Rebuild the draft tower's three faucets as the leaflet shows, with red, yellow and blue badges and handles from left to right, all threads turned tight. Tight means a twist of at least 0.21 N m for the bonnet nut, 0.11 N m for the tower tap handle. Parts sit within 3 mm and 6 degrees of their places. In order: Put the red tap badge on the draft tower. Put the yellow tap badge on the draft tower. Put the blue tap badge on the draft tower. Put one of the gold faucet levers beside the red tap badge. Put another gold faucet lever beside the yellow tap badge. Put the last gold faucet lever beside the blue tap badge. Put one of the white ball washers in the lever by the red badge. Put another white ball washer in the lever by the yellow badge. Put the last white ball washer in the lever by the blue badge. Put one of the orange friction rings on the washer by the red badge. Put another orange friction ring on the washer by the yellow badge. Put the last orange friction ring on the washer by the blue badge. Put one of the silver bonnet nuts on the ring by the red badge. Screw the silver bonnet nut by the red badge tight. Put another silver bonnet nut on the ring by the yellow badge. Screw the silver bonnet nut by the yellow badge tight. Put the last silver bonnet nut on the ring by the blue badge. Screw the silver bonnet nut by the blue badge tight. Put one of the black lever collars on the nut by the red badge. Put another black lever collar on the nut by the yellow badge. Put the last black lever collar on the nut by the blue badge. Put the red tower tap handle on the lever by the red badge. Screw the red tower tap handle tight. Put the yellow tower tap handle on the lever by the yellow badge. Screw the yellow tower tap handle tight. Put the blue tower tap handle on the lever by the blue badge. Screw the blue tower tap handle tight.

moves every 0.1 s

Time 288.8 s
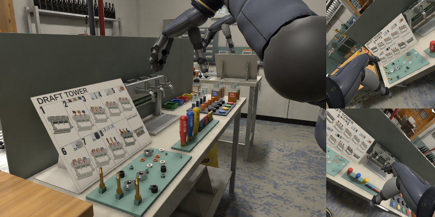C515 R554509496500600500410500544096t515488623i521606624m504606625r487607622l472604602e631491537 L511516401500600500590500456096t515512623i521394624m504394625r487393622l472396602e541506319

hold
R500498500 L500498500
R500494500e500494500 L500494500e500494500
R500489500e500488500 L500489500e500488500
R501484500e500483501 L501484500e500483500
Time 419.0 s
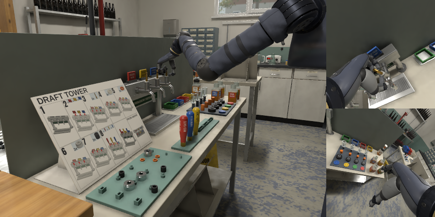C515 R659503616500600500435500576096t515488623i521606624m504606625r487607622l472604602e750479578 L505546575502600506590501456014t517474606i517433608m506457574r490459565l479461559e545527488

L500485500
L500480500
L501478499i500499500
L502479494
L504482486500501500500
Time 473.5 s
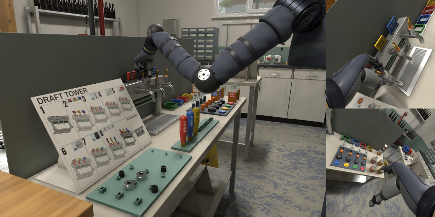C515 R659503616500600500435500576096t515488623i521606624m504606625r487607622l472604602e750479578 L482541529499600499555500417024t516473624i524434625m505434625r490457556l478459551e538532455

L499501500500553499500
L499501500501553499500
L500501500501553499500
L500501500501551500500
L500501500501544500500
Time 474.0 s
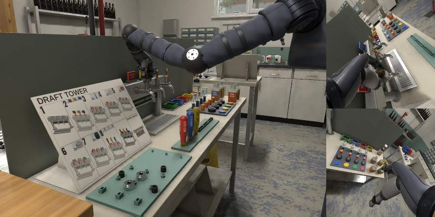C515 R659503616500600500435500576096t515488623i521606624m504606625r487607622l472604602e750479578 L482541529500600500456500410024t516473624i524434625m505434625r490457556l478459551e529516462

L500501501500535500500t499488497i499506498m500506498
L500501500500521500500t500496499i500502499m500502499
L500501500500508500500t500501500i500499500m500499500
L500501500500497500500t500502500i500497500m500497500
L500501500500488500500t500502500i500496500m500496500
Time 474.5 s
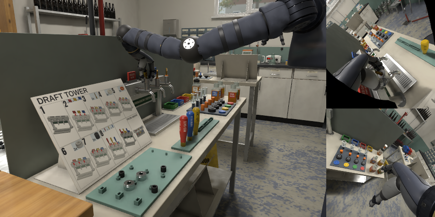C515 R659503616500600500435500576096t515488623i521606624m504606625r487607622l472604602e750479578 L482541529500600500436500423028t516476624i524433625m505433625r490457556l478459551e526508470

L499501500500470500500t500503500i500495500m500495500
L500500499500454500500t499504500i500496500m500495500r500500503l501501503
L501500498500447500500i500497500r500501504l500501503e517540467
L501499499500445500500m501498500r500502507l501502506
L500500500500445500500r500501504l500501503
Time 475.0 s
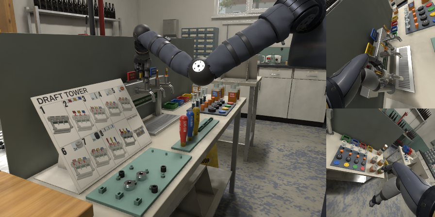C515 R659503616500600500435500576096t515488623i521606624m504606625r487607622l472604602e750479578 L482542528500600499519499402038t515480624i524427625m506427625r490459562l478461556e533525456

L500500501500445501500r500499503e517523493
L501500502500445500500r500500502l500500502
L501500501500445500500t500495500i500503500m500504500r500501503l501500504
L500500501500445500500i500504500m500505500
L501501501499445500500t500495500m500505500
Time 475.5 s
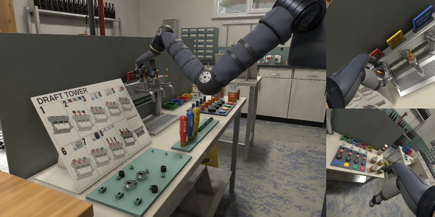C515 R659503616500600500435500576096t515488623i521606624m504606625r487607622l472604602e750479578 L482542528500600501593500464031t515476624i524430625m506431625r490460566l479461560e541534459

L501500501499450500500t500496500i500504500m500505500
L500500501499459500500t500496500i500504500m500505500
L500500501499475500500t500501500m500505500
L501500500499492500500t501495499i499500500m500501499
L501501500499511499500t502488497i499502499m500504498r500500498l500500498
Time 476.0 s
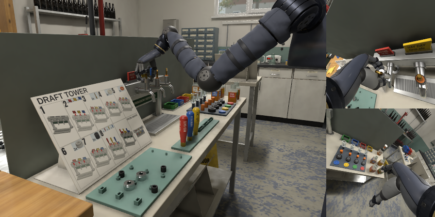C515 R659503616500600500435500576096t515488623i521606624m504606625r487607622l472604602e750479578 L482542529500600500599500510027t514475625i524432625m506433626r490460566l479461560e543534472

L500501500499526499500t503482495i499505498m499507496r500500497
L500500500499540500500t502483495i499507498m499509497r500500497l501500497
L500500500500548500500r500500497
L499500500501552500500t500484496i499508499r500500497l501500498
L500500500501553499500r500500497l500500498
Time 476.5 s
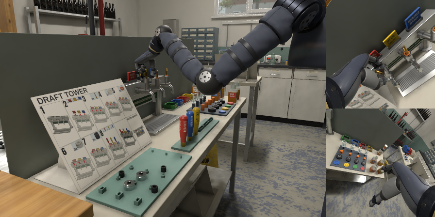C515 R659503616500600500435500576096t515488623i521606624m504606625r487607622l472604602e750479578 L482542529500600499583500444024t516473624i523433625m505434625r490460561l479461556e540534458

L500500500500553499500r500500497l500500498
L500500501500553499500
L500500501501553500500t499484495r500499497l500499498
L500500501501552499500
L500500501500552499500
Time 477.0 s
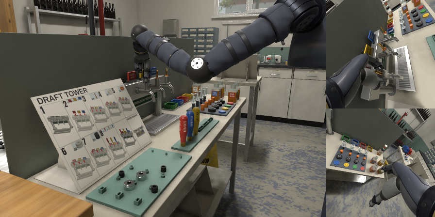C515 R659503616500600500435500576096t515488623i521606624m504606625r487607622l472604602e750479578 L482542529500600499491499400024t516473624i524433625m505434625r491459557l479460553e532523455

L500500501500551500500t499484495i499507498m501507497r499499499l500499498
L500500501501545500500
L501500500501536500500t499487497i499505499m500505498
L501499500500521500500t500496499i500502500m500502500r501500500l500500501
L501499500500505500500t500501500i500499500m499499500
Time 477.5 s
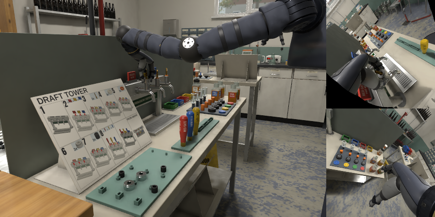C515 R659503616500600500435500576096t515488623i521606624m504606625r487607622l472604602e750479578 L482542529500600500434500424026t516474624i524433626m506434625r490458557l478459552e526507470

L500500500500483501500t500502500i500498500m500498500
L500501500499463501500t500502500i500496500m500496500l501501501
L500500499500451500500t500503500i500495500m500495500e514540465
L500500499500446500500t500504500i500496500m500495500r499500503l500500502
L500500499500445500500t500503500r499501504l500501502
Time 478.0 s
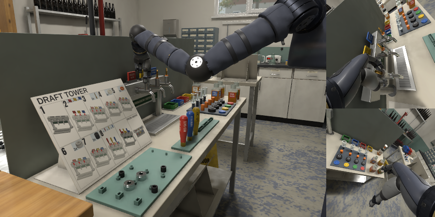C515 R659503616500600500435500576096t515488623i521606624m504606625r487607622l472604602e750479578 L482542529500600499505499400037t516479624i524427625m505428625r490459558l478459554e531522456

L501500500500445500500t499501500m501498500r499501507l500501505
L501499501501444500500e516522496
L501500501501444500500t499497500i500503500m501502500r500500505l501501504
L501500501500444500500t500494500i500505500m500505500
L501500501499445500500i500505500
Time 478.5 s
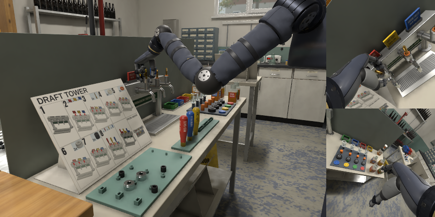C515 R659503616500600500435500576096t515488623i521606624m504606625r487607622l472604602e750479578 L482542529500600500588500452030t515476624i524431625m506430625r490460566l479461560e539533455

L500500501499445500500t500495500i500505500m500505500
L500500501499445500500t500496500i500505500m500505500
L501500501499462500500t500501500i500501500m500505500
L501500501498484500500t502496499i500502499m500501499
Lt503489498i499505499m500504498r500500498l500499498
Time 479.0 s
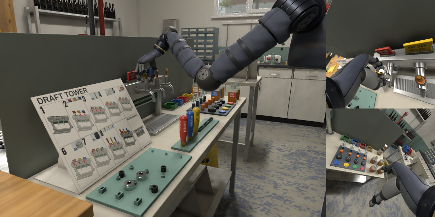C515 R659503616500600500435500576096t515488623i521606624m504606625r487607622l472604602e750479578 L482542529499600500599501514027t514476625i524433626m506433626r490460566l479461560e542533471

Lt503482496i499508498m500507497r500500497l500500497
L501500500500501500500t502484496r500500497l501500497
L500500500500511500500t501488497i499506498m499506498r500500497l501499497
L500500500500525499500r500500497l501499497
L500500500500538499500r500500497
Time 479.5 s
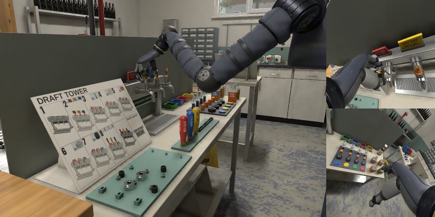C515 R659503616500600500435500576096t515488623i521606624m504606625r487607622l472604602e750479578 L482542529500600499599500490025t515473624i524433625m506433625r490460561l479460555e542534467

L500500500500547500500r500500497l500500498
L501500500501551500500t501487497i499507499m500507498l500500498
L501500500501552500500t501485496i499508498m500507497r500499497
L500500500500553499500t501484496i499509498m500508497l500499498
L500500500500553499500t501483495
